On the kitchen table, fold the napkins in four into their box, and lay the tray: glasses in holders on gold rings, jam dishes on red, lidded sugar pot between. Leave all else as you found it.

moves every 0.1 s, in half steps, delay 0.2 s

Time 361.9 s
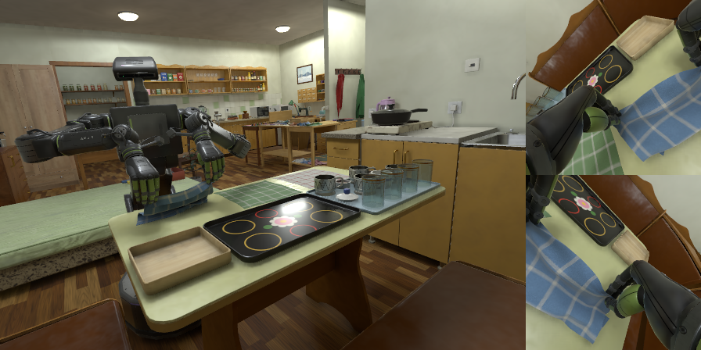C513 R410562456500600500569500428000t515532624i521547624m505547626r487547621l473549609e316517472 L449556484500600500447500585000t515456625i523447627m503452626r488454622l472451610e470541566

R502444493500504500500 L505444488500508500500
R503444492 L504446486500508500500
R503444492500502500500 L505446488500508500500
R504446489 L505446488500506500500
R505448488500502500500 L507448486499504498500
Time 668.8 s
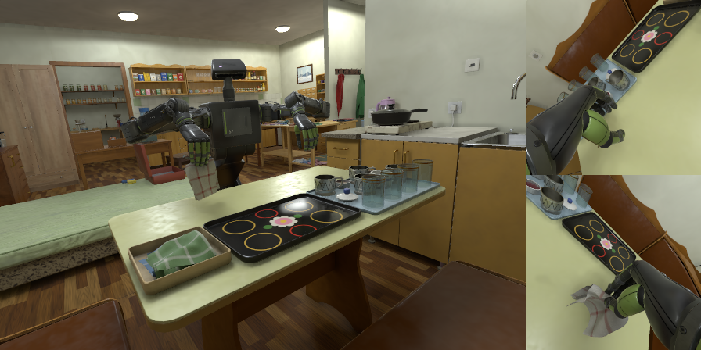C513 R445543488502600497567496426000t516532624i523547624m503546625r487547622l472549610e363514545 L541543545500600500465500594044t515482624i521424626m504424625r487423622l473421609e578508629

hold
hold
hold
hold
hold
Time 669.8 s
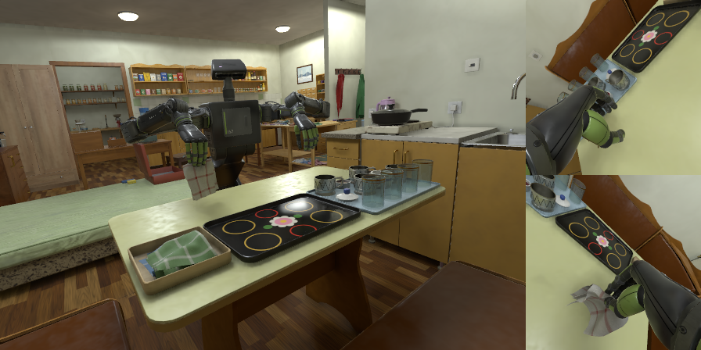C513 R444542488502600497565497424000t516532624i523547624m503546625r487547622l472549610e363514545 L541543545500600500465500594044t515482624i521424626m504424625r487423622l473421609e578508629

B504497500
B513491500
B524483500
B534476499
R498506491502500499500 B542470499
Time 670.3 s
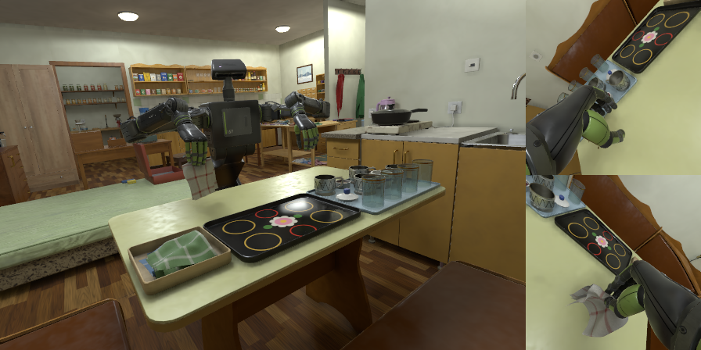C513 R444541485502600496565496424000t516532624i523547624m503546625r487547622l472549610e363514538 L541542542500600500465500594044t515482624i521424626m504424625r487423622l473421609e578508623

B547466499
B551464500
R500496503 B553463500
B551464500
B546467499
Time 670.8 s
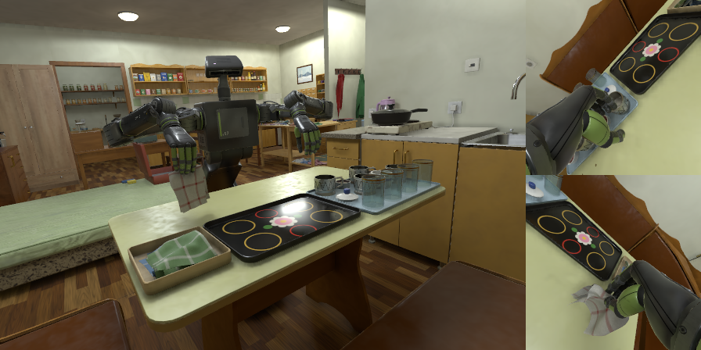C513 R440542455502600497565496424000t516532624i523547624m503546625r487547622l472549610e359514508 L537543511500600500465500594044t515482624i521424626m504424625r487423622l473421609e575508592

B540472499
B532477499
B523483500
B513491500
L500498506
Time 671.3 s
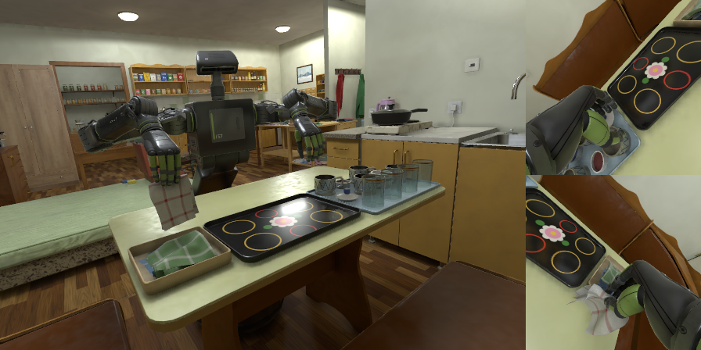C513 R437543429502600497564496424000t516532624i523547624m503546625r487547622l472549610e356514487 L535543486500600500465500594044t515482624i521424626m504424625r487423622l473421609e573508570

hold
hold
hold
hold
hold
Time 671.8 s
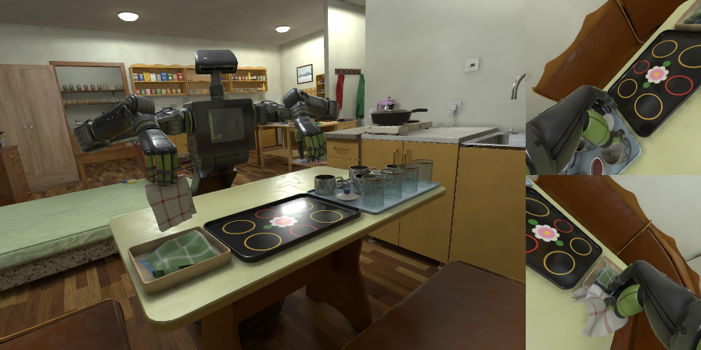C513 R437542426502600497564496424000t516532624i523547624m503546625r487547622l472549610e356514483 L535542483500600500465500594044t515482624i521424626m504424625r487423622l473421609e572508566

hold
hold
hold
hold
hold
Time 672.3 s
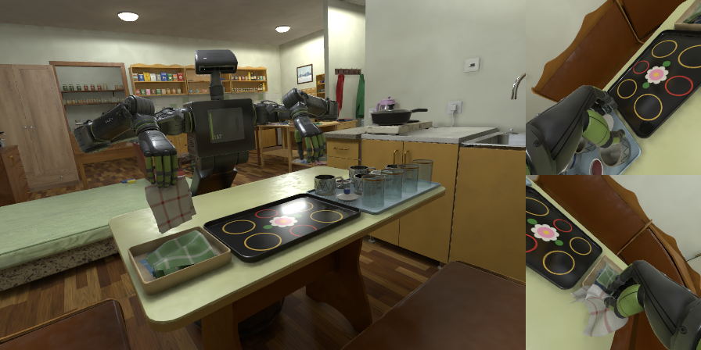C513 R437542426502600497564496424000t516532624i523547624m503546625r487547622l472549610e356514483 L534543482500600500465500594044t515482624i521424626m504424625r487423622l473421609e572508566

hold
hold
hold
hold
hold
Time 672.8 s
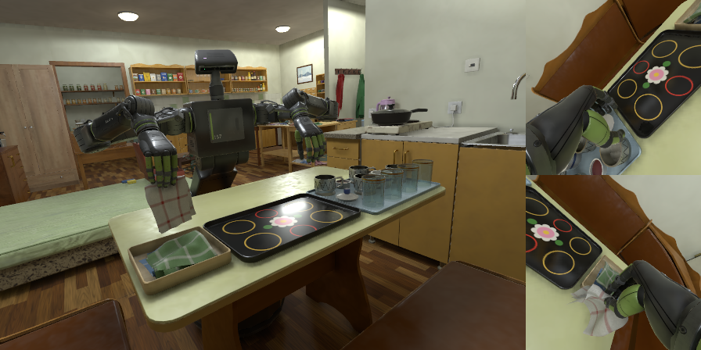C513 R437542425502600497564496424000t516532624i523547624m503546625r487547622l472549610e356514483 L534543482500600500465500594044t515482624i521424626m504424625r487423622l473421609e572508566

hold
hold
hold
hold
hold
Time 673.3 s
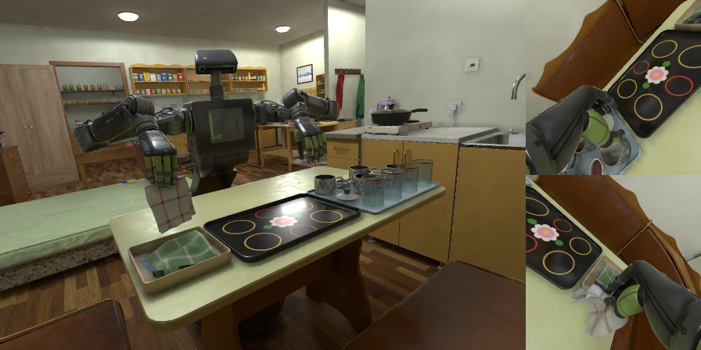C513 R437542426502600497564496424000t516532624i523547624m503546625r487547622l472549610e356514483 L534543482500600500465500594044t515482624i521424626m504424625r487423622l473421609e572508566

hold
R497500500
R495502497500502500500
R489506491501506502500
R485510486501508502500
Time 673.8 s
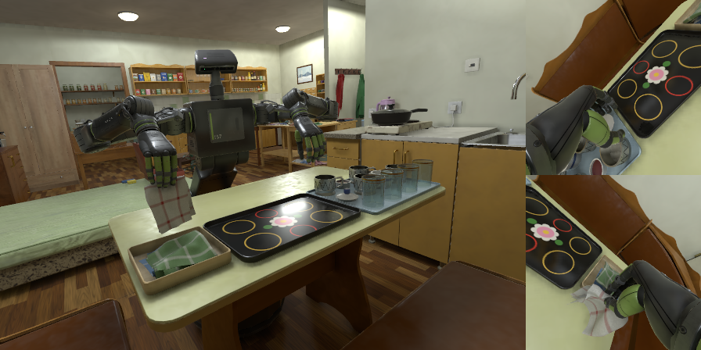C513 R436543425502600497564496423000t516532624i523547624m503546625r487547622l472549610e356514483 L534543482500600500465500594044t515482624i521424626m504424625r487423622l473421609e572508566

R483512480501510502500
R482514476501510502500
R492512475500508500500
R502508472500506500500
R512504468501504502500
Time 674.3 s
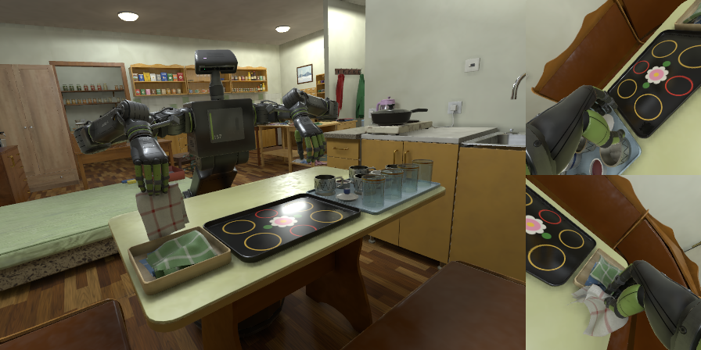C513 R432547419501600499558498418000t516532624i523547624m503546625r487547622l472549610e357515482 L534543482500600500465500594044t515482624i521424626m504424625r487423622l473421609e572508566

R518504466
R522504465501500502500
R523502466
R523504466
R523508466
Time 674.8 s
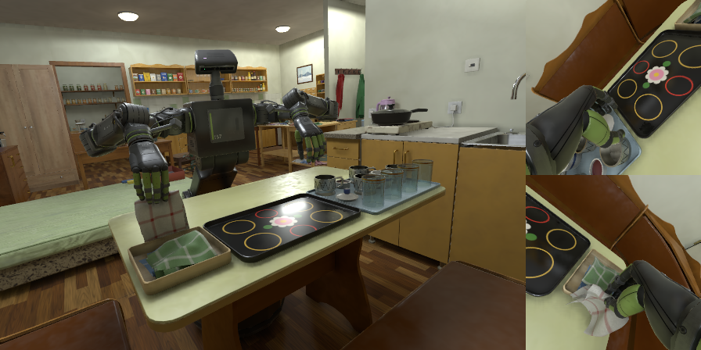C513 R436549410500600500556500417000t516532624i523547624m503546625r487547622l472549610e364517478 L534543482500600500465500594044t515482624i521424626m504424625r487423622l473421609e572508566

R525512468
R523514469
R522516470
R522518470501500502500
R522520470
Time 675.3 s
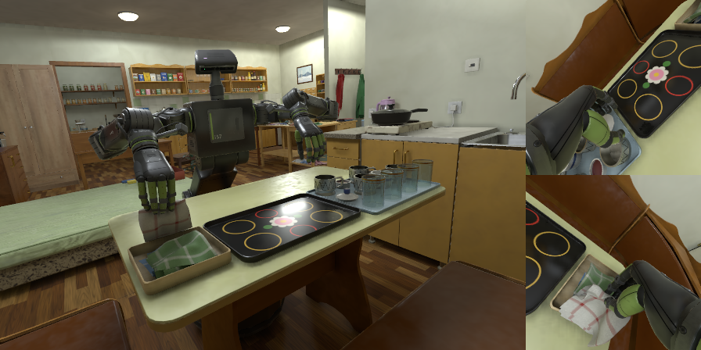C513 R443553400500600500556500417000t516532624i523547624m503546625r487547622l472549610e376519472 L534543482500600500465500594044t515482624i521424626m504424625r487423622l473421609e572508566

R520522472
R517524474498500501500
R519526476501500502500
R518526479501500502500
R517526480
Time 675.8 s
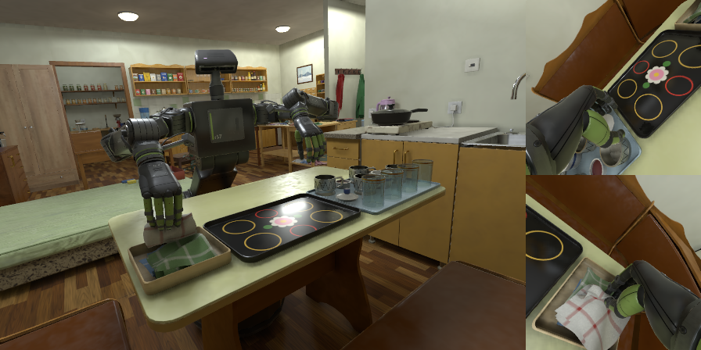C513 R448559392499600501557502418000t516532624i523546624m503546625r487547622l472549610e385520469 L534543482500600500465500594044t515482624i521424626m504424625r487423622l473421609e572508566

R513526481501500502500
R512524484
R511518488501500502500
R508512491
R503506495
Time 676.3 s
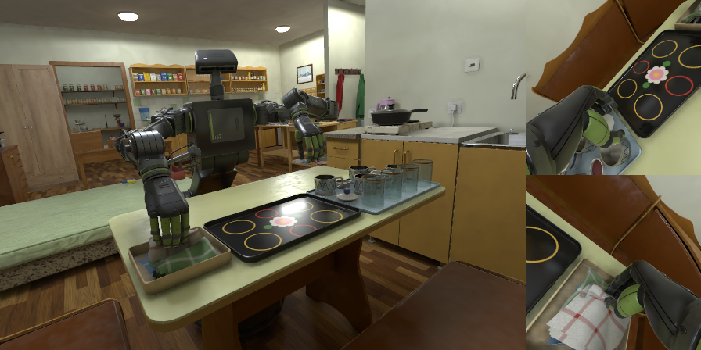C513 R451567387498600504557504418000t516532624i523546624m503546625r487547622l472549610e396521468 L534543482500600500465500594044t515482624i521424626m504424625r487423622l473421609e572508566

R502502499
R501500502
R501498502501500502500
hold
hold
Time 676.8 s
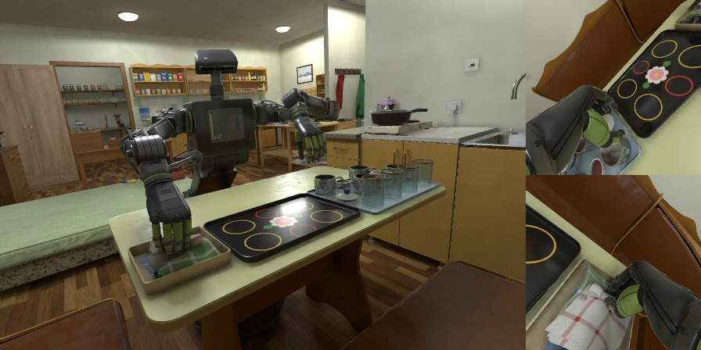C513 R452568385498600504557505418000t516532624i523546624m503546625r487547622l472549610e400522467 L534543482500600500465500594044t515482624i521424626m504424625r487423622l473421609e572508566

hold
hold
hold
R498498504
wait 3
R503496500t501513496i498493497m501497498r500501500l500501500
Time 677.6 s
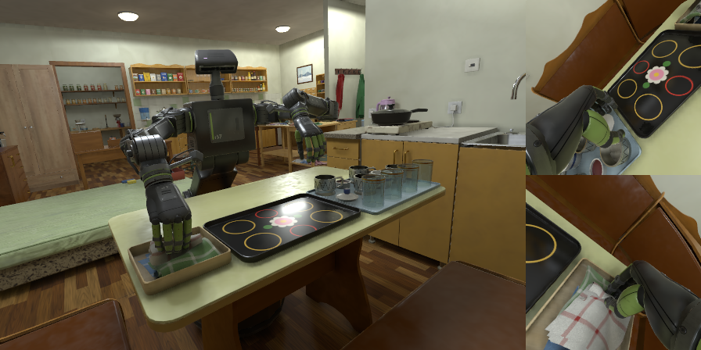C513 R452568385497600504557505418000t516532624i523546624m503546625r487547622l472549610e401521467 L534543482500600500465500594044t515482624i521424626m504424625r487423622l473421609e572508566

R505496496t500509498i499501500m501504499r500506500l500505500
R506496495t500499500i499514501m500515500r499516500l499518501
R506496495t499501501i499514502m500513501r501508500l500514501
R506494495t499488501i499520500m500519500r501514500l500514500
R507494496t500496501i499508500m500507500r500506500l501504499
R505496496t500489500i499512500m500511500r500510500l501508499
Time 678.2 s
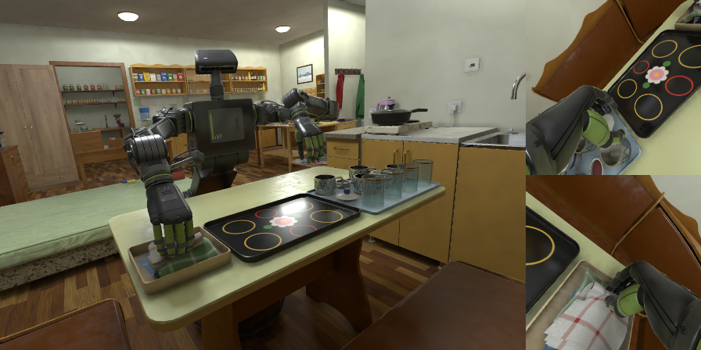C513 R453568383497600505557506418012t515532624i522559626m504560625r488559622l472564610e406520467 L534543482500600500465500594044t515482624i521424626m504424625r487423622l473421609e572508566

R505496496i500507500r500509500l501508499
Rt500494500
hold
hold
hold
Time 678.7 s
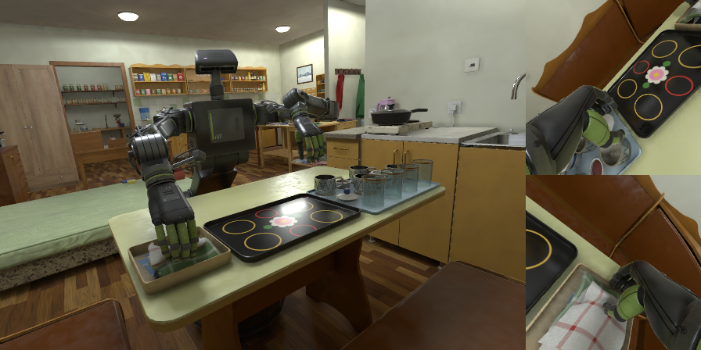C513 R455568382497600504557505418037t515520624i521573625m504573626r488573622l473575609e409519467 L534543482500600500465500594044t515482624i521424626m504424625r487423622l473421609e572508566

R500498503
hold
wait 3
R500494503
R498488504
R498480504
